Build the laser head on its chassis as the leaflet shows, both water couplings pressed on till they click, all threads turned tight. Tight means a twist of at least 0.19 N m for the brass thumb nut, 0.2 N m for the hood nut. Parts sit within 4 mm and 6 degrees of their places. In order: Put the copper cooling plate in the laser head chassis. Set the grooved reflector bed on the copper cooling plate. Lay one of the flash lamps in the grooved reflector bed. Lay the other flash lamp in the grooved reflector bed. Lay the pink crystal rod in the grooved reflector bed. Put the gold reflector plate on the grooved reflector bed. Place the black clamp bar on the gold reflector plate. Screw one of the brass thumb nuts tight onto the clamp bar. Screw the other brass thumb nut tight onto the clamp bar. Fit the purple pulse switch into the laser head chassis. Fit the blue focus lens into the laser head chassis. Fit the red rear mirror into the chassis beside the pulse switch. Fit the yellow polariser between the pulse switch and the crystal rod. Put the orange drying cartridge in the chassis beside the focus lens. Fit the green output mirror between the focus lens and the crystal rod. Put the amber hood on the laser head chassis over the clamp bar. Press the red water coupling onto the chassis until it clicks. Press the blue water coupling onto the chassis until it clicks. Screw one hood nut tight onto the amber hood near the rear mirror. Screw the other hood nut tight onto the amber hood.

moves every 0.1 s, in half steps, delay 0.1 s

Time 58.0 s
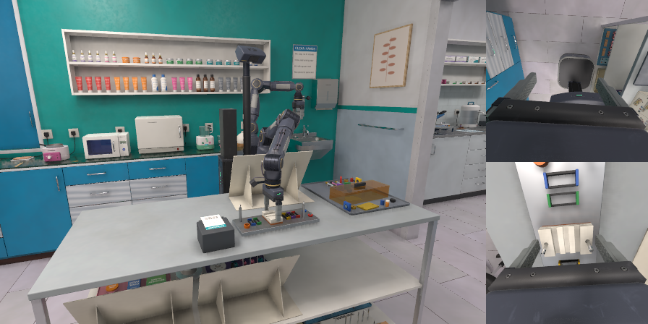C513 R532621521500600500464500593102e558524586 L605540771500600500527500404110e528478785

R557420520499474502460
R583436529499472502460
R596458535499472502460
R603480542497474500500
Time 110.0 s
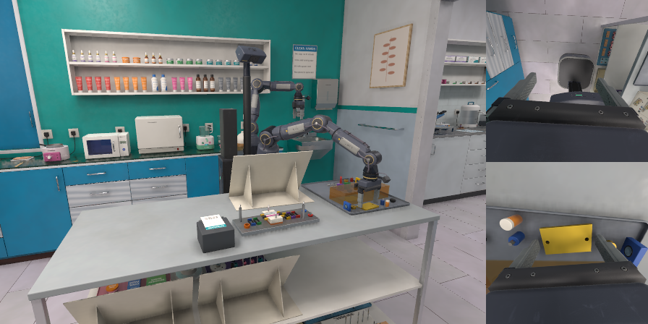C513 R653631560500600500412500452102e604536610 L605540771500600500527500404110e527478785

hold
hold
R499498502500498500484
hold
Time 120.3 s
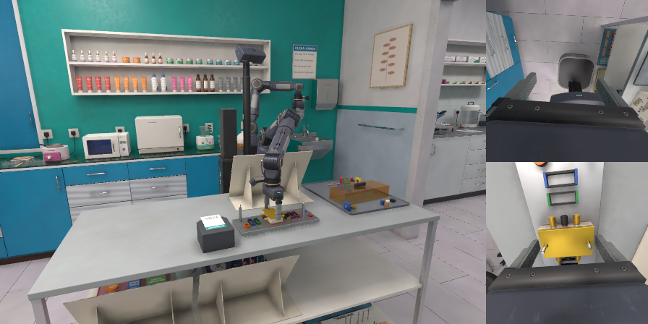C513 R532623521501600500466501594102e558527585 L605540771500600500527500404110e528478785

hold
R502466504500494500500
R508436506500486500500
R530416520500476500500
R552418537500468500460
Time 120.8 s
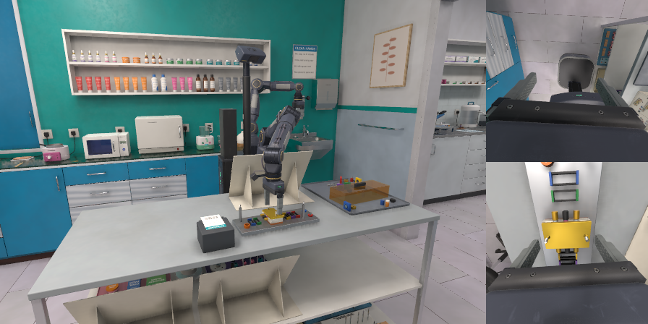C513 R534613523501600500457500591102e559520589 L604540771500600500527500404110e528478785

R577434550500464500460
R587458560500462500460
R595482566500462500460
R597494567500464500460
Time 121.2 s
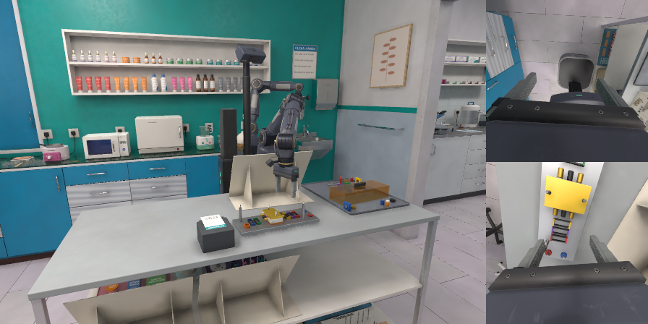C513 R552603534501600499435501576067e566505601 L605540771500600500527500404110e528478785

R597500567503464500469
R599502571503462500500
R595504571500464500500
R598504573500462500500
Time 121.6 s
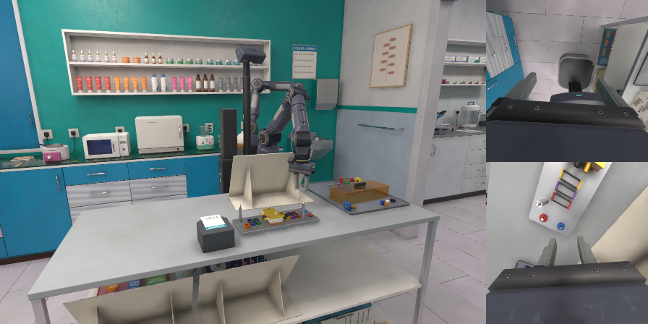C513 R573604548501600500417501556036e571498610 L605540771500600500527500404110e528478785

R593502569500464500500
R593504572500464500500
R594504575500464500500
R592504574500464500500
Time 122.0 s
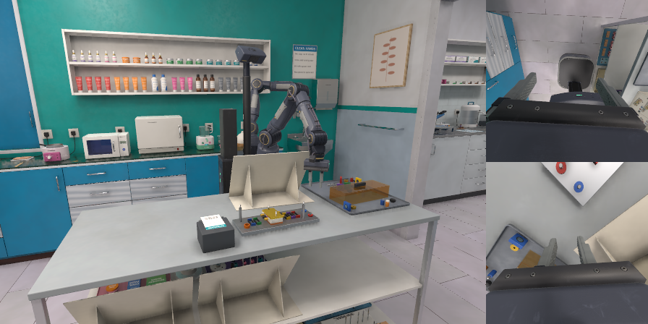C513 R592605563500600500406500533036e574493618 L605541771500600500527500404110e528478785

R594502575501462498500
R593504577501462498500
R589504574500464500500
R591504578500464500500
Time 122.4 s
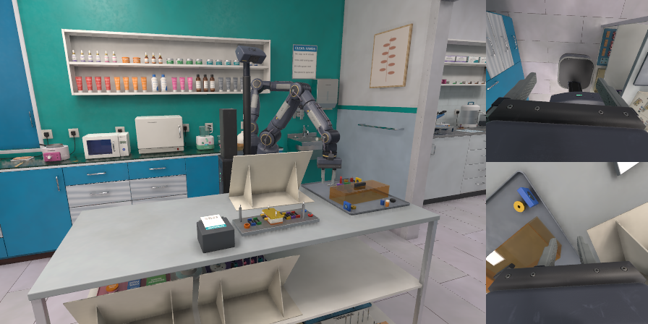C513 R612606578500600500400500507036e579492623 L605541771500600500527500404110e528478785

R590502577500464500500
R588504576501464498500
R589504579501462498500
R589504579500462500500
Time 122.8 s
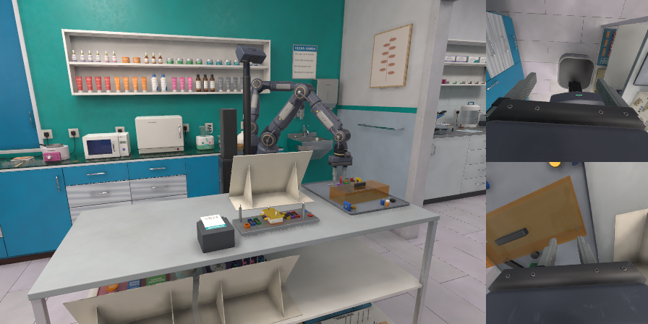C513 R631608594500600501402500480036e586494628 L605540771500600500527500404110e528478785

R589502579498464499500
R589504581500464500500
R583504579500464500500
R585506581500462500500
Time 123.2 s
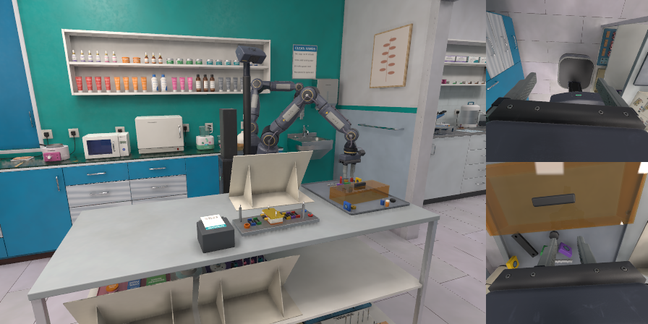C513 R649609610500600500410500455036e595498633 L605541771500600500527500404110e528478785

R585510581501464498500
R583520579501464498500
R570538567498466499500
R554552555498470499500
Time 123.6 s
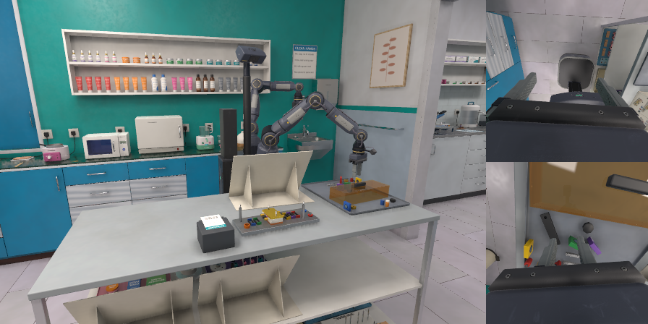C513 R666613626500600500425500434036e605507639 L605541771500600500527500404110e527478785

R530554533501478498500
R510548513501484498500
R500528500
hold
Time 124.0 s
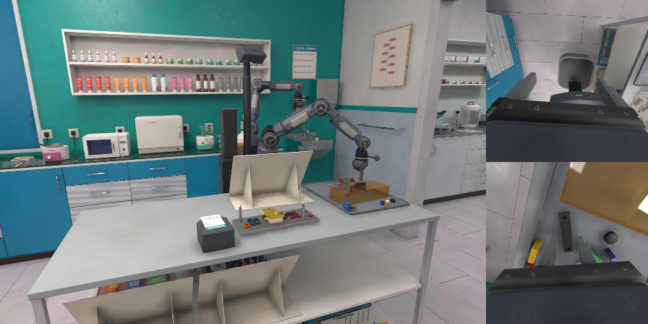C513 R670623630500600500434500425036e611514640 L605540771500600500527500404110e527478785

R499498502
hold
R497500500500500500496
R497510500
R496520502498498499500
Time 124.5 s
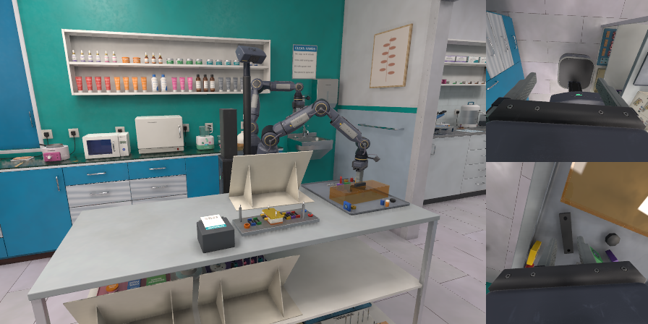C513 R670624630500600500434500425036e611514640 L605541771500600500527500404110e527478785

R496528502
R497532500
R498530499
R500522500
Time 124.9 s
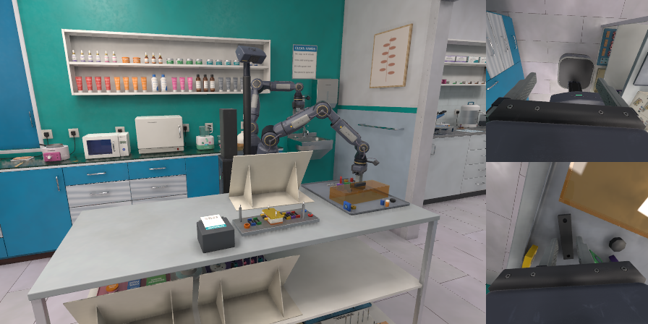C513 R670631630500600500434500425032e613518640 L605541771500600500527500404110e527478785

R499512502
hold
hold
R497496500500500500484
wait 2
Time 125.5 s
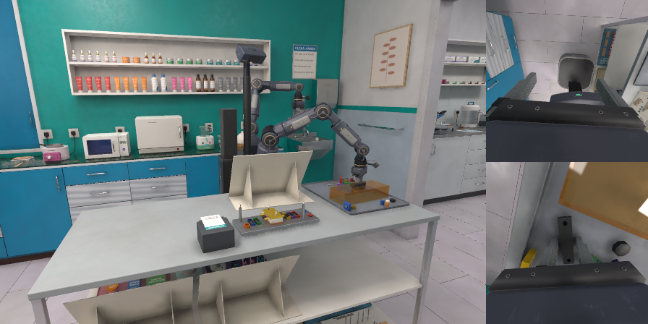C513 R670632630500600500434500425032e614519640 L605541771500600500527500404110e527478785

hold
hold
hold
hold
R497498500500500500493
R497498500500500500504
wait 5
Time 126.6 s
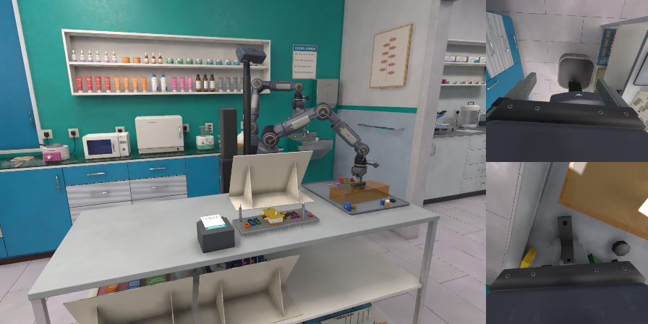C513 R670632630500600500434500425021e614519640 L605541771500600500527500404110e527478785

R497470500500502500500
R496440499
R493408492500504500500
R484394481500508500500
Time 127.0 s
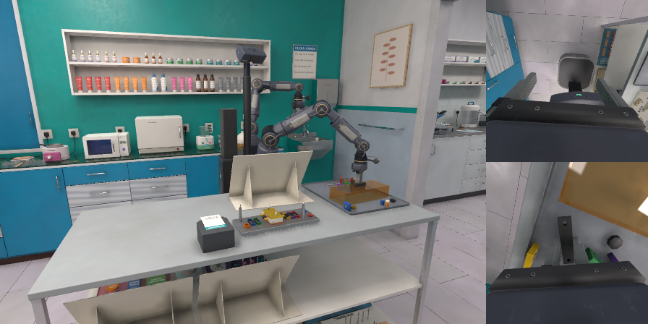C513 R670625630500600500433500425021e612516640 L605541771500600500527500404110e527478785

R470392463500510500500
R455404447500510500500
R443430430499508502500
R434452418499508502500
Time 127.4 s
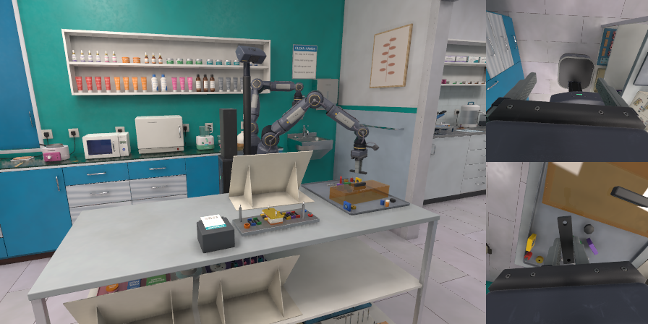C513 R662603619501600499428500430021e599500637 L605540771500600500527500404110e527478785

R425474409502508501500
R423488410500508500500
R420498410500508500500
R419500415500508500500
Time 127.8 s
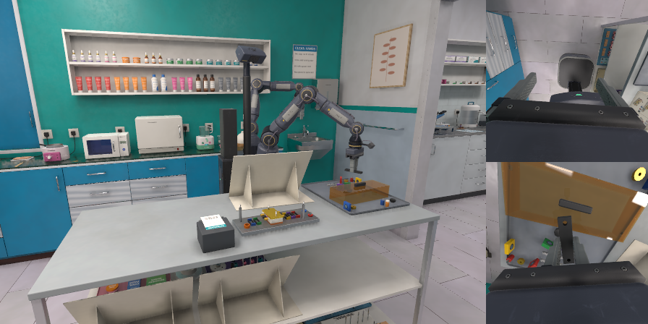C513 R646600601500600500424500434021e589496630 L605540771500600500527500404110e527478785

R416500412500510500500
R413500413499510502500
R412500414499510502500
R412502417500508500500
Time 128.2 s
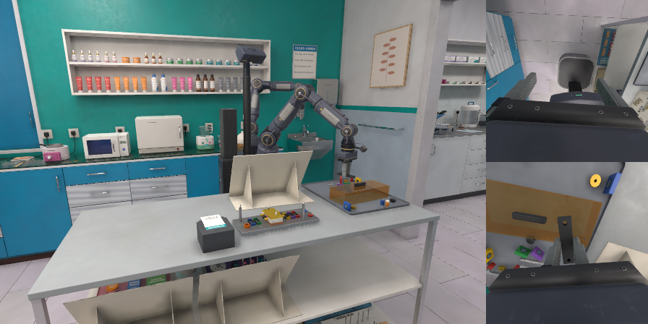C513 R629600582500600500420500440021e582494623 L605540771500600500527500404110e528478785

R411502421500508500500
R409500422500508500500
R407498423498508499500
R405500424498510499500
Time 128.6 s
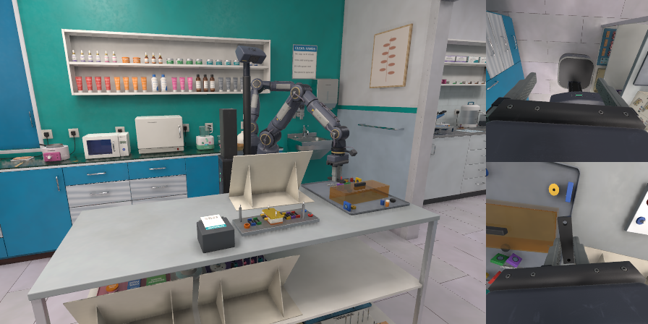C513 R611601566500600500417500445021e576494618 L605541771500600500527500404110e528478785

R403500425499510502500
R404502431499508502500
R400502433500508500500
R399500435500508500500
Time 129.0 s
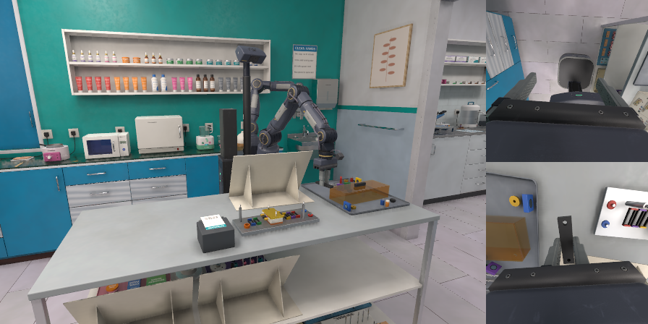C513 R591602551500600500413500450021e572497611 L605541771500600500527500404110e528478785

R395500434500508500500
R395500439500508500500
R395500444498510499500
R392500444497510500500e462524461
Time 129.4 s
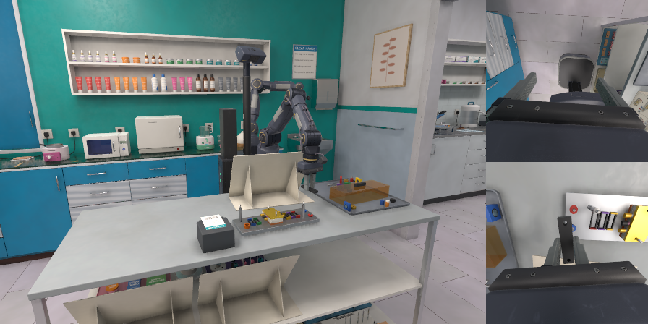C513 R570602538500600500410500456021e566501604 L605540771500600500527500404110e528478785

R392500447499508502500
R388502449500508500500
R387504453500508500500
R389508457500508500500
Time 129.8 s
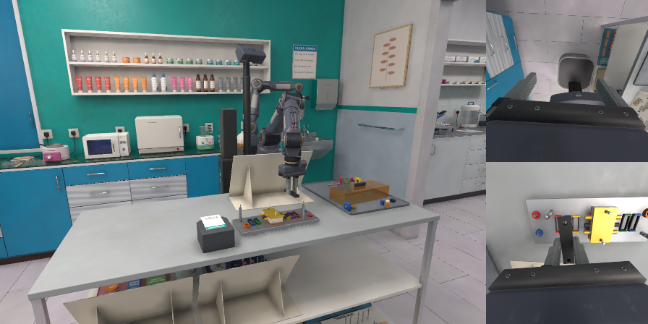C513 R547603527500600500408500461021e558508596 L605540771500600500527500404110e528478785

R406522465499508502500
R425540474497508500500
R456546485
R484538495500502500500
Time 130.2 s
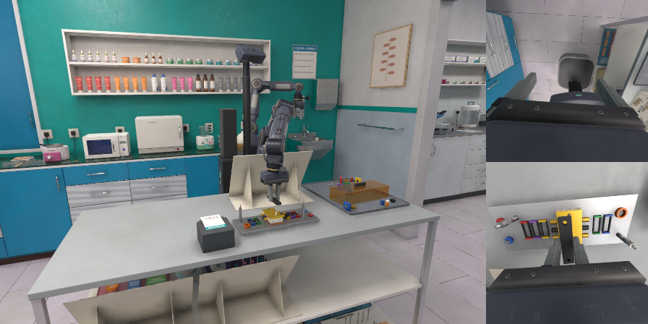C513 R532610521500600500406500466021e551516589 L604540771500600500527500404110e528478785

R499522502
hold
hold
R499498502
hold
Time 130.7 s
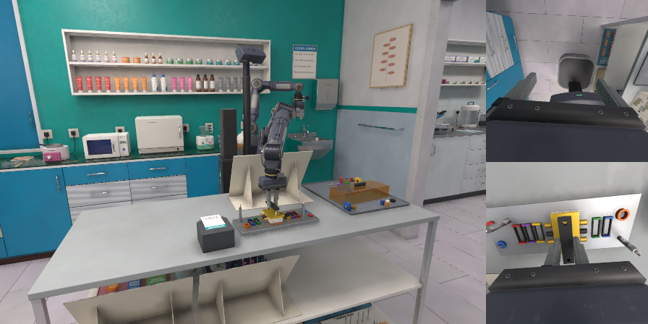C513 R532613521499600500406499466021e551518588 L604540771500600500527500404110e528478785

R499500502498500499500
R499502502
R499504502
R499506502
R499504502
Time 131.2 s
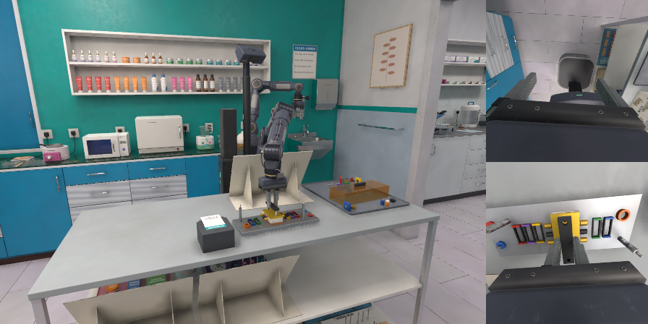C513 R532614521500600499406500466021e550519588 L604540771500600500527500404110e528478785

R499504502
R499504502
R499506502
R499508502
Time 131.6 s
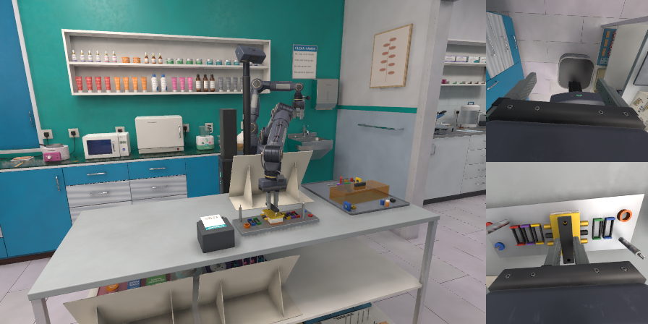C513 R532615521500600499406500466021e550519587 L605540771500600500527500404110e528478785

R499510502
R499510502
R499510502
R499510502
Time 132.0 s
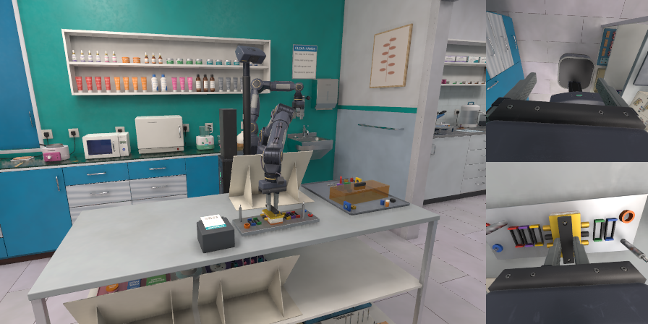C513 R532618521500600499406500466021e550521587 L605540771500600500527500404110e528478785

R498510503
R499506502
R499504502
R499502502
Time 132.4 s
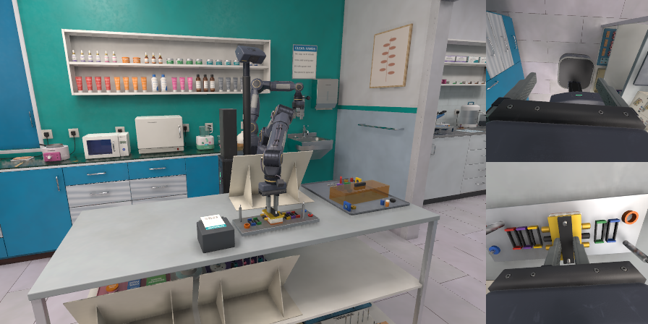C513 R532620521500600499406500466021e550521586 L605540771500600500527500404110e528478785

hold
hold
R499498502500502500511
hold
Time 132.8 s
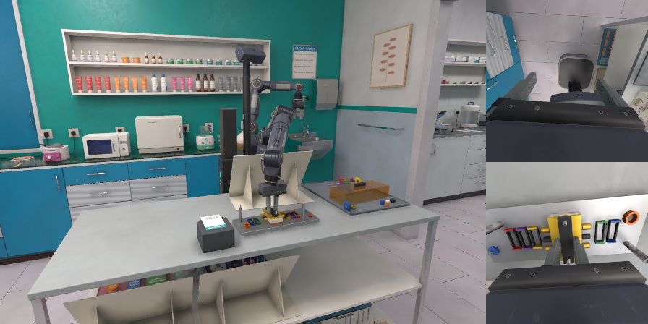C513 R532620521500600499406500466021e550522586 L605540771500600500527500404110e528478785

hold
hold
hold
hold
R502472504498496499500
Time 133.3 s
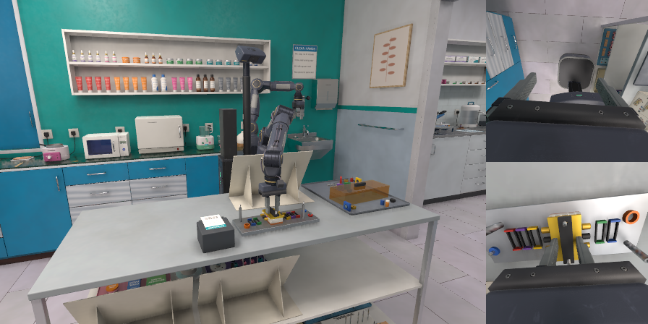C513 R532620521500600500406500467032e550522586 L605540771500600500527500404110e528478785

R511444506500490497507
R539432514500484500500
R569440524500478500500
R592460534500476500500
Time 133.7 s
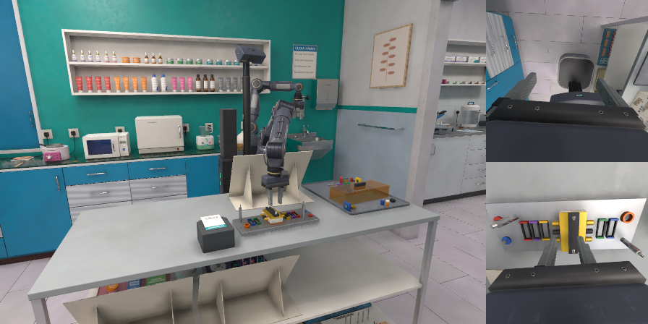C513 R540609524500600499410500457039e554513592 L604540771500600500527500404110e528478785

R598478536500476500500
R604490538502476501500
R607496537502474501500
R604498538501476498500
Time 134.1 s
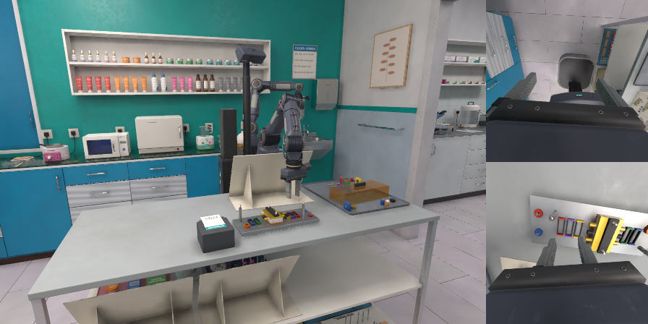C513 R561606531500600500419500441039e562506598 L605540771500600500527500404110e528478785

R602498537501476498500
R602496537500476500500
R607498537500474500500
R607500537500474500500
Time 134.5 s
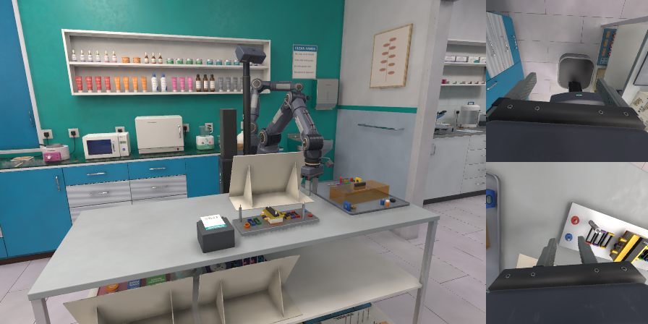C513 R580606537500600500429500430039e567505601 L605540771500600500527500404110e528478785

R602500537501476498500
R602498537501476498500
R602498537500476500500
R604502538500476500500
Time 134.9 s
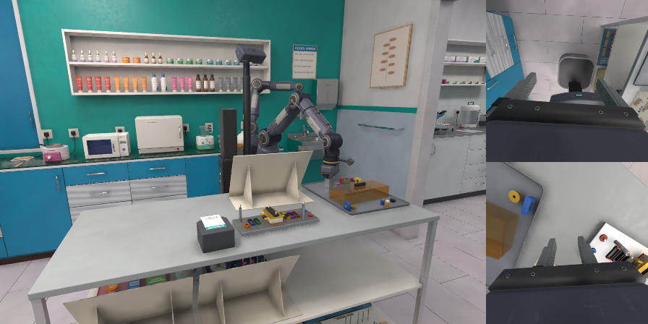C513 R605606546500600500444500417039e576505605 L605540771500600500527500404110e528478785

R601508538500476500500
R598518536498474499500
R595530533500474497500
R578548529501476498500
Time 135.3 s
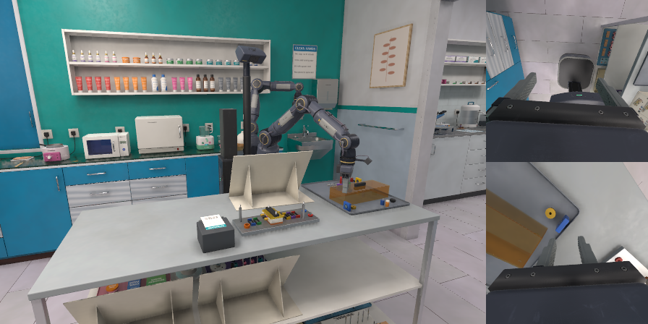C513 R626610553500600500460500408039e585511607 L605541771500600500527500404110e528478785

R554560521500480500500
R527558510500486500500
R511548506498492499500
R499526502498496499500
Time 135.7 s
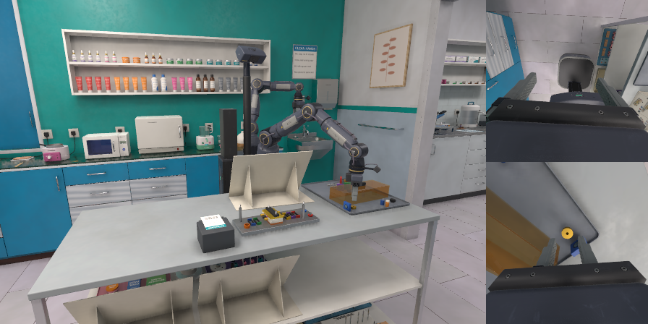C513 R634622555500600500470500405039e591520605 L605541771500600500527500404110e528478785

hold
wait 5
R497496500
hold
hold
